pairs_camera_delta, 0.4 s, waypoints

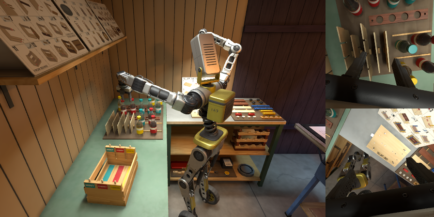R 321 -418 1527, 0 89 45, 64 -35 68, 110. L -281 -70 1394, 4 77 63, 94 19 -29, 56. Base. Camera 826, 0 -89 -45

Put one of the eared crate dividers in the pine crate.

R: position x=+0 y=+0 z=+0 | L: position x=-60 y=+57 z=+10 rotation rx=+1.6 ry=-17.3 rz=-11.3 | base forward=+0 left=+0 turn_left=+0.0
